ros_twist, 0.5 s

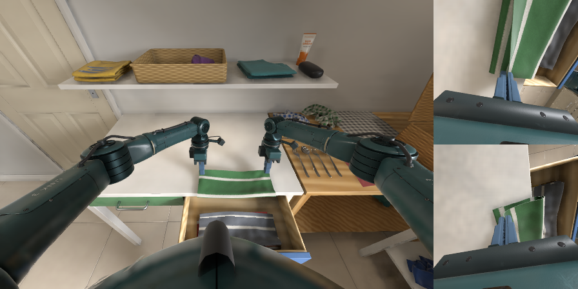R 529 -219 863, -26 -1 -97, -97 0 26, 2. L 520 63 865, -25 -1 -97, -97 -2 25, 2. Base. Head 0 43. Camera 112 0 1403, 73 0 -68, 0 -100 0

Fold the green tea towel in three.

right_twist: {linear: {x: 0.003, y: -0.001, z: -0.013}, angular: {x: 0.00, y: 0.00, z: 0.00}}
right_gripper: {position: 0.000}
left_twist: {linear: {x: 0.004, y: -0.001, z: -0.014}, angular: {x: 0.00, y: 0.00, z: 0.00}}
left_gripper: {position: 0.000}
cmd_vel: {linear: {x: 0.000, y: 0.000}, angular: {z: 0.000}}
head: {pan: 0.00, tilt: 0.00}
